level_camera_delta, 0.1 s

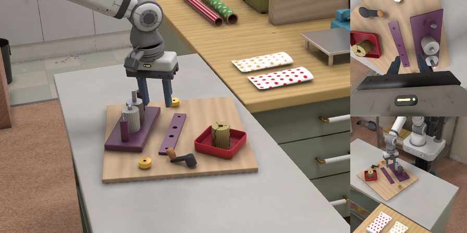R -68 601 1227, 7 99 10, -95 3 31, 45. Camera 708, -2 47 88, 100 4 0

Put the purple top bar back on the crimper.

R526534500491490505500
